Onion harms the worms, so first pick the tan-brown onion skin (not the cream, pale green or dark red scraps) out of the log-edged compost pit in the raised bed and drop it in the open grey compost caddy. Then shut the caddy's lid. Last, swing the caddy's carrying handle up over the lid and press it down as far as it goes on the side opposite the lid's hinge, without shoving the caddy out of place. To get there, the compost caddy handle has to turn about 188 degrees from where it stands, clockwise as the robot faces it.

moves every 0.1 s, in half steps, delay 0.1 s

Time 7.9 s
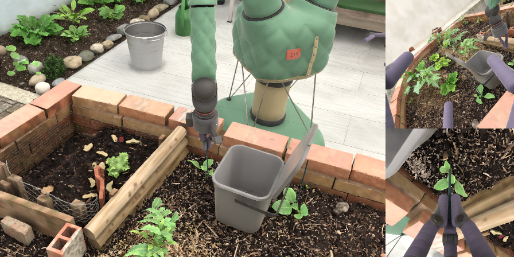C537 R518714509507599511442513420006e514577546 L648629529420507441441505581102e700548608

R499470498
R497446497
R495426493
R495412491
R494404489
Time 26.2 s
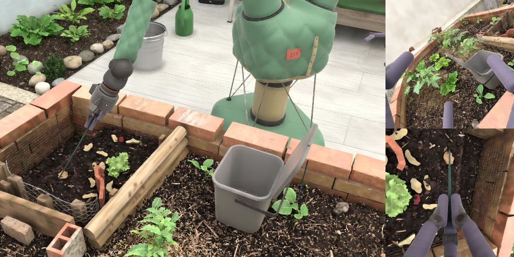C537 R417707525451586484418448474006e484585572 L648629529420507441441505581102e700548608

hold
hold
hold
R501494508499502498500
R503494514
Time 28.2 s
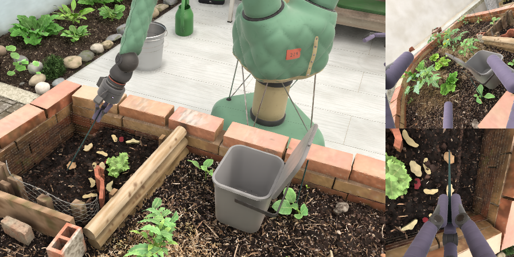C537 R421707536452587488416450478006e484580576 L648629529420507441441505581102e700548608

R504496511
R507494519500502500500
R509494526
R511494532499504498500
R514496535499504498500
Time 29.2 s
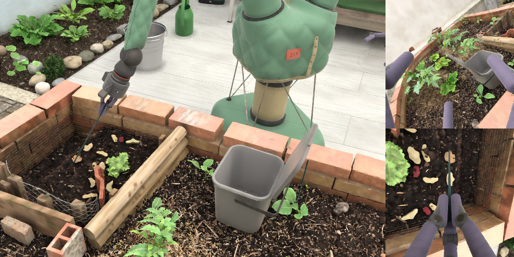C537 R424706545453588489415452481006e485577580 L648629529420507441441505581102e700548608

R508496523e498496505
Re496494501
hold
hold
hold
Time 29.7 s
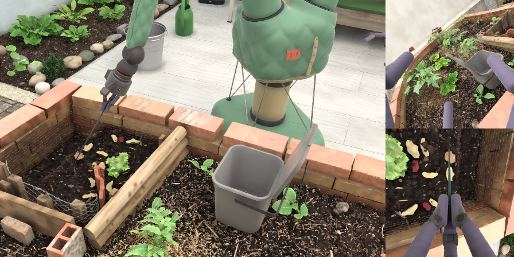C537 R426706548453588490414452482006e485575581 L648629529420507441441505581102e700548608

hold
R499488498
R499478496
R498456494
R499432496
R499404498497500503500
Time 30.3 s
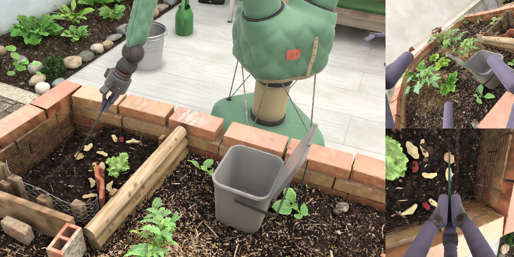C537 R426704548453588490414452482006e485573581 L648629529420507441441505581102e700548608

R504380499495498504500
R518360492494496506500
R538352481493492505500
R572368464495486504500
R602392448501482502500
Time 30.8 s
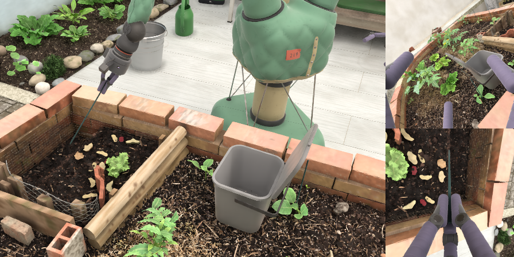C537 R427684547451586487416449483006e491554585 L648629529420507441441505581102e700548608

R628422437508476499500
R640442428516472499500
R648456426524470496500
R652462426530468494500
R654464425534466488500
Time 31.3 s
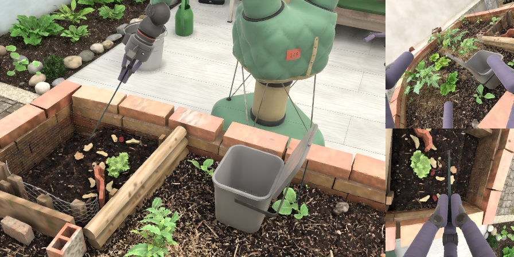C537 R451665533452586484420450466006e504538584 L648629529420507441441505581102e700548608

R655464427536466483500
R657464427536464475500
R659464426534464469500
R660464424529462462500
R660468424525462455500
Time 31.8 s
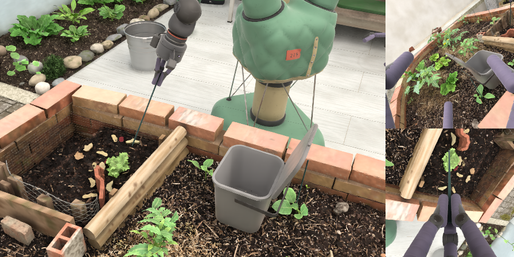C537 R480658518464593495427469439006e514534576 L648629529420507441441505581102e700548608

R657488429522462452500
R647514436520466453500
R618554457519474464500
R584588475519482474500
R552612497518490483500
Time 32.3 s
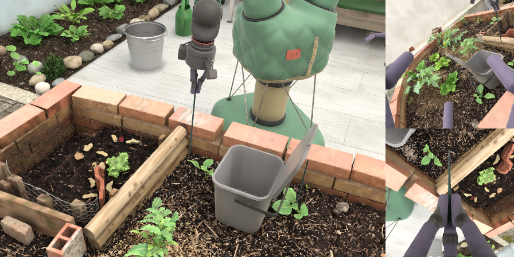C537 R507656506490599504438497421006e520538566 L648629529420507441441505581102e700548608

R530622509518496490500
R518622515519500493500
R513618519520502495500
R510604516516502497500
R507588514
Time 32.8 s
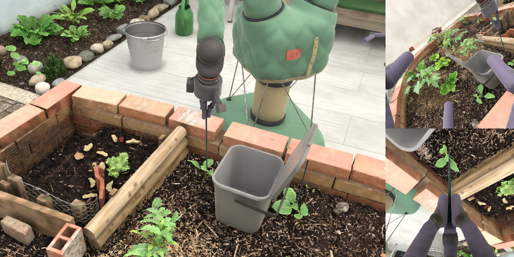C537 R516681505500598519443516419006e519556552 L648629529420507441441505581102e700548609

R506572511
R505558509
R505538507
hold
hold
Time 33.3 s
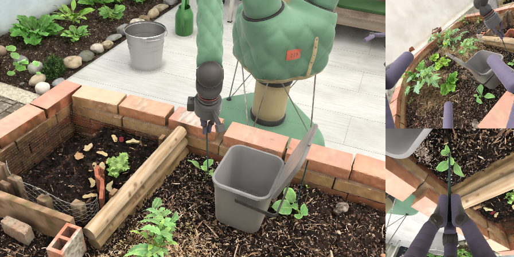C537 R517696507501597523443520420006e518568547 L648629529420507441441505581102e700548609

hold
hold
R500496500
R499496498
R499498496
R499500498
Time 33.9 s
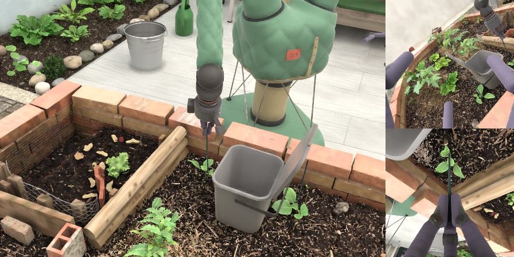C537 R517697507501597523443519420006e518568547 L648629529420507441441505581102e700548608

R500504500
R501508502
R501510502
R501512504
R501512504
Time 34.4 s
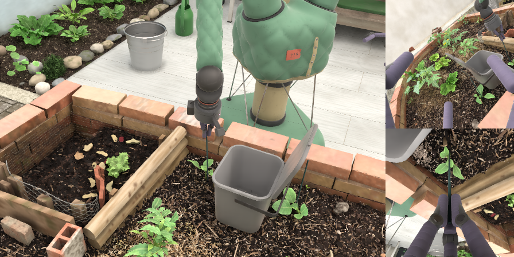C537 R517699507501597523443519420006e518570546 L648629529420507441441505581102e700548608

R501512504
R501510504
R501510504
R501512504
R501512504
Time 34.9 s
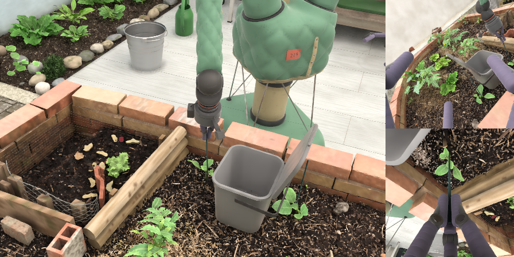C537 R518702507501597523443519420006e518572546 L648629529420507441441505581102e700548608

R503512503
R503512503
R503512503
R501512504
R501512504
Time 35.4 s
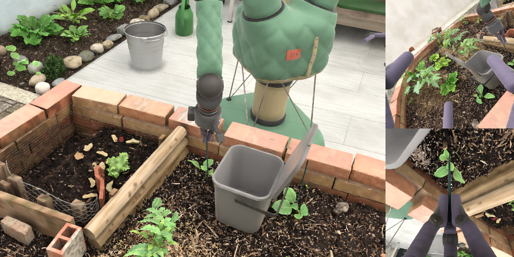C537 R518705508501597523443519420006e518574545 L648629529420507441441505581102e700548608

R501512504
R501512502
R501510502
R501510504
R503512503
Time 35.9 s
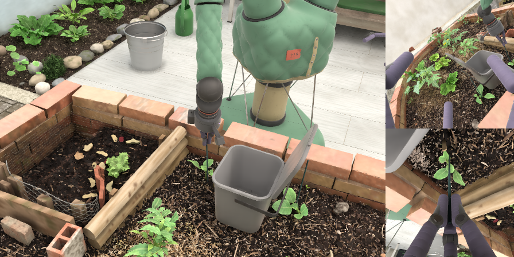C537 R518708508501597523443519420006e518577544 L648629529420507441441505581102e700548608

R503512503
R503512503
R501510504
R501512504
R501512502
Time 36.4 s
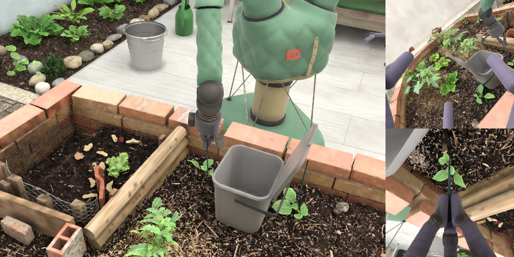C537 R518711508501597523443519420006e518579544 L648629529420507441441505581102e700548608

R501512502
R501510502
hold
hold
R501496502
hold
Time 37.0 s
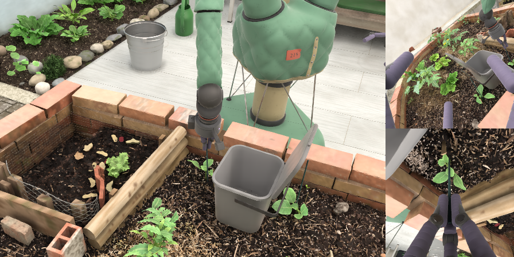C537 R518714508501597523443519420006e518581543 L648629529420507441441505581102e700548608

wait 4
R503500501
R503502503
R503504503
R501506504
R501506504
hold
hold
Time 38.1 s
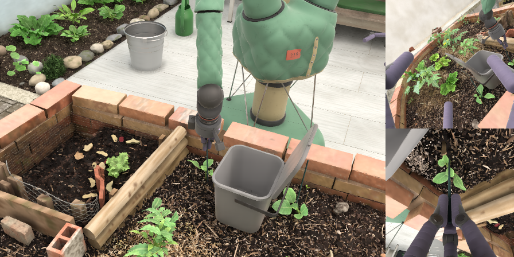C537 R518714508501597523443519420006e518582543 L648629529420507441441505581102e700548608

R501496502
hold
hold
hold
R500496500500500500526
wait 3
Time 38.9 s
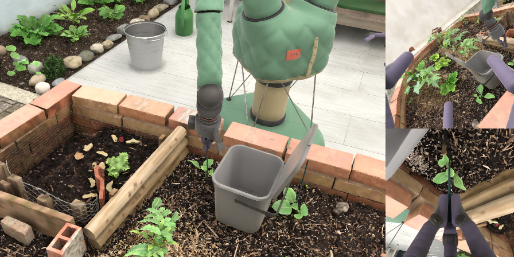C537 R518714508501597523443519420007e518582543 L648629529420507441441505581102e700548608

hold
hold
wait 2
R501488502500500500540
R501476502500500500540
R497452499500500500540
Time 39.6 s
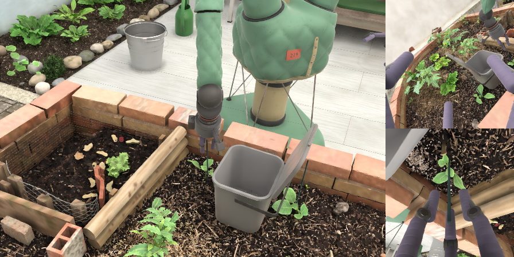C537 R518714508501597523443519420032e518582543 L648629529420507441441505581102e700548608

R496430495500500500540
R495410491500500500533
R487402494498502501500
R453424512494506500500
R414454534488512502500
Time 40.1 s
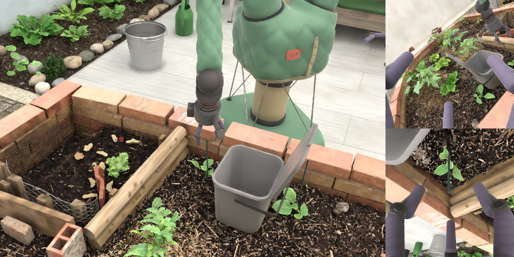C537 R517699507501598522442518420078e518571546 L648629529420507441441505581102e700548608

R375484556482516504500
R356500567477516506500
R345510571471516508500
R341518572468516511500
R339524573465514514500
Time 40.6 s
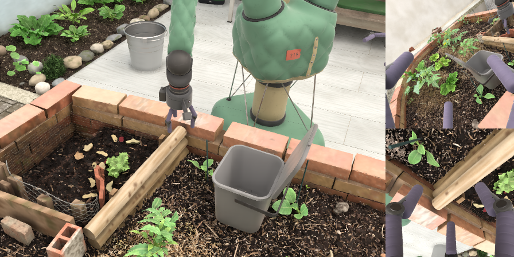C537 R495697516500599510435508424079e506563557 L648629529420507441441505581102e700548608

R339530573464512517500
R339532573460510520500
R339534573461510522500
R341534572462508526500
R342536570463508528500e444556570 Le499504498
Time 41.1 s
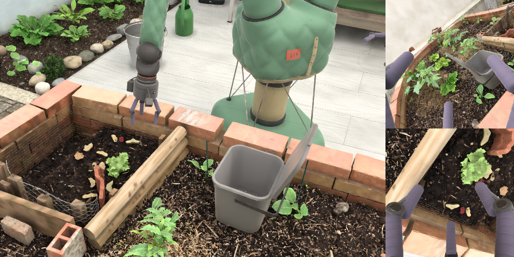C537 R460705532487598483429479433079e491565572 L648629529420507441441505581102e700548608

R342538563466506531500
R346546557466504531500
R352554549469502532500
R361566540473502531500
R373578525477502531500
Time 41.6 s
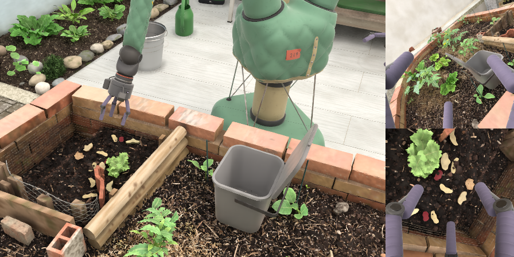C537 R430714544468587463434451443079e480579585 L648629529420507441441505581102e700548608

R386588512480502528500
R399594503484502527500
R412596497488502525500
R430584493490502520500
R447566493493502517500
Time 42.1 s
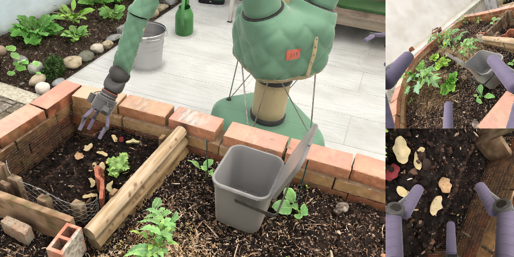C537 R409730546454576454443435450079e475607591 L648629529420507441441505581102e700548608

R466540495
hold
R494506496
hold
hold
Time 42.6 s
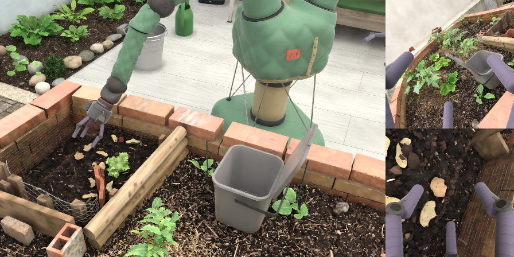C537 R402739545448571452447430452079e477622592 L648629529420507441441505581102e700548609

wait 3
R500496500
hold
R499496498
hold
R500496500
hold
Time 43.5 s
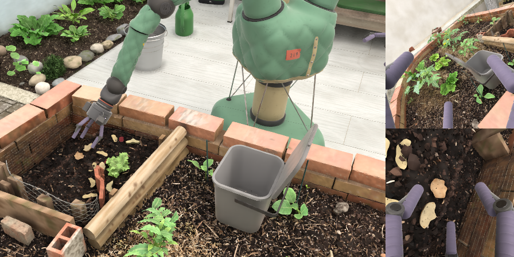C537 R402740544448571452447430452079e477622592 L648629529420507441441505581102e700548608

hold
R487508487498500501500
R474522475
R468536469
R471544472
R478542480
R487536487
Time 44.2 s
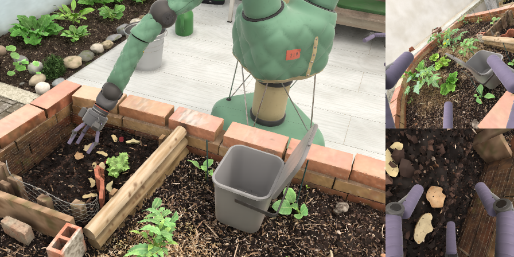C537 R398744541449571452447429452079e479633592 L648629529420507441441505581102e700548608

R494528494
R497518499
R498510501
R501502502499500503500
hold
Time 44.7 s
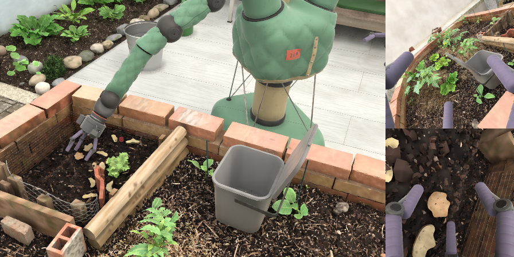C537 R396751539448571452447429452079e484646593 L648629529420507441441505581102e700548609

hold
hold
hold
R501496502500500500460
R501496502500500500460
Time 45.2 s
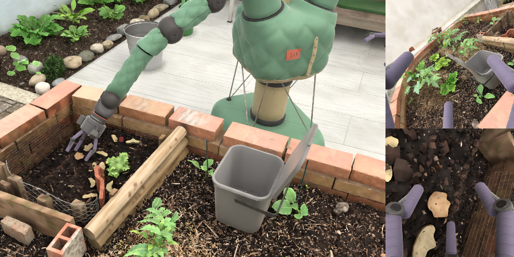C537 R396751539448570452448429453079e484647593 L648629529420507441441505581102e700548608

R500496500500500500460
R502496499
hold
R503496501500500500460
R503496501500500500460
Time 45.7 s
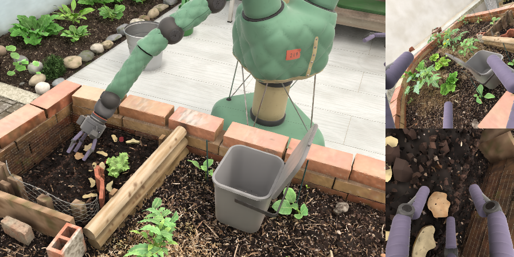C537 R396751539448570452448429452063e485647593 L648629529420507441441505581102e700548608

R501494502500500500460
R501494502500500500460
R501494502500500500460
hold
hold
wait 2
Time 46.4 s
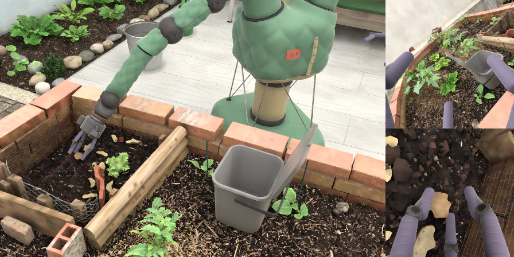C537 R396751539448571452448429452049e485647593 L648629529420507441441505581102e700548608

hold
hold
hold
hold
R503496501
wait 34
R500496500
hold
R503490501
R506480504
R511460509
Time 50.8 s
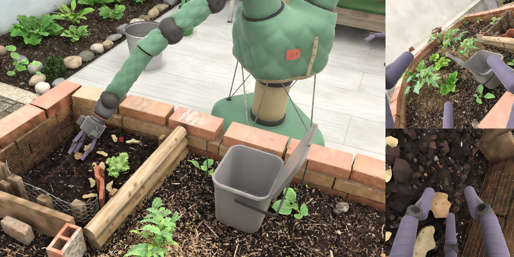C537 R396751539448571452448429452049e485647593 L648629529420507441441505581102e700548608

R515438514
R522420522e451364487
R531410529e455354492
R534414531
R531426527
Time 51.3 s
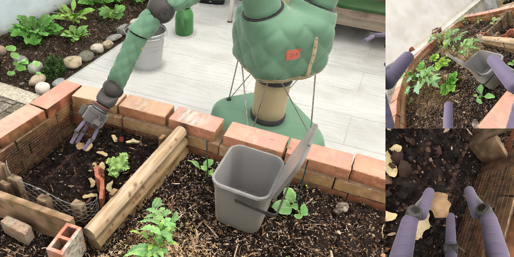C537 R399741541448570452448429452049e477626591 L648629529420507441441505581102e700548608

R520450521
hold
R505486507
hold
hold
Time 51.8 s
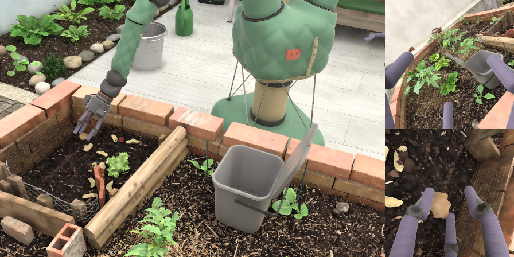C537 R402732545448571452448429452049e474612591 L648629529420507441441505581102e700548608

hold
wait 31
R515468495499498498500
R530438488498498494500
R551398476499494490500
R572376469501492485500
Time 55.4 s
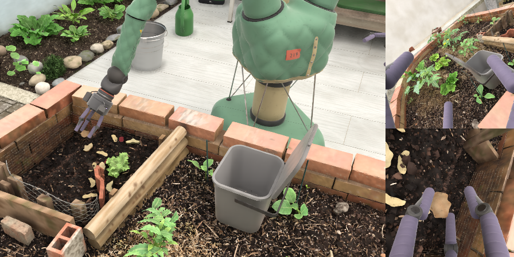C537 R405726544449571452447430452049e473608590 L648629529420507441441505581102e700548608

R592368460502488480500
R613374453503486478500
R629390445505482477500
R644406440507480477500
R655430436509478478500
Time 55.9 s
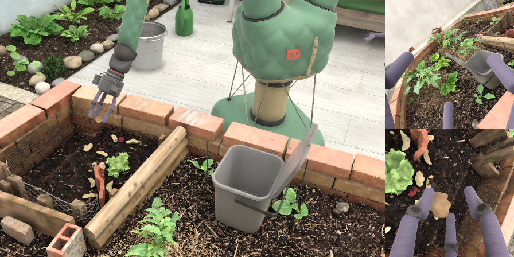C537 R424703535463577449443437446049e478579586 L648629529420507441441505581102e700548608

R663448433510476480500
R667466432512474481500
R669474431513472483500
R671480430514470487500
R671484432514470491500
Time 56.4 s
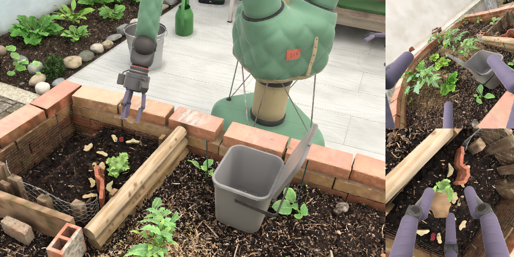C537 R456695521481585451446449433049e488563579 L648629529420507441441505581102e700548608

R669484431511470496500e563474449
R664484435511470501500e565482448
R630486449509476501500e556488461
R592490466504484501500
R560492479503490501500
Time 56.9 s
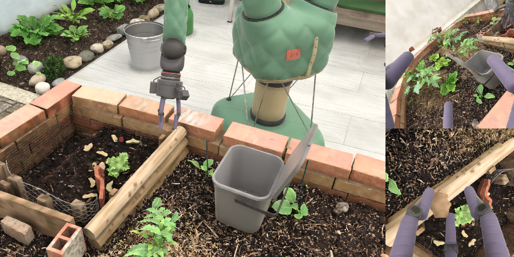C537 R486692508491589456459456420049e500558569 L648629529420507441441505581102e700548609

R545492482501492502500
R538492482501492502500e534510507 Le501502496
R537494485501492502500e543518519 Le501502496
R538494487501494502500e551524525
R538494487501494502500e552526527
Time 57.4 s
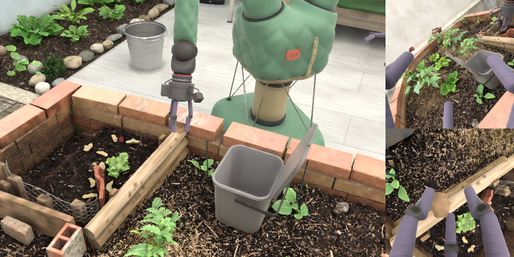C537 R495692504493589456464456417049e507559569 L648629529420507441441505581102e700548608

R539492484501492502500e554528528
R548492481501490504500
R559492480499490504500
R566490477499488504500
R572492475499488504500e555528517
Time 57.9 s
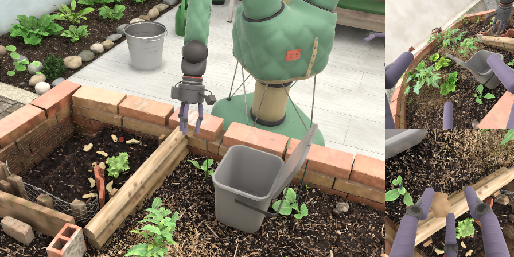C537 R504691500493589456470456415049e518565576 L648629529420507441441505581102e700548608

R586492466498484507500e556528510
R611488453495480510500e564532501
R637490442493476511500e570534495
R649496436491474511500e570540482
R645514435493476509500e563546468
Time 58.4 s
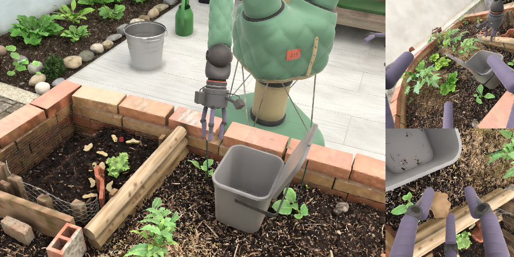C537 R524690491494588454483453413049e531570578 L648629529420507441441505581102e700548608

R628542441493480505500e551560453
R603572449494484502500e540572444
R577594461e533588442
R553606471e527598450
R536612477e528612465
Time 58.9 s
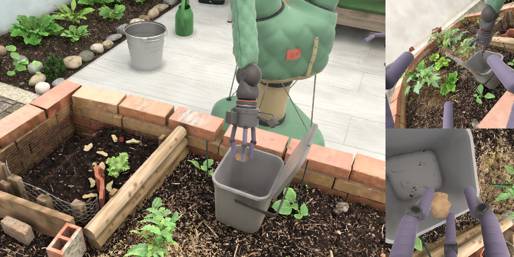C537 R546701480497587450495450413049e541582570 L648629529420507441441505581102e700548608

R526606483
R519590487
R512566492
hold
R502516499500502500500
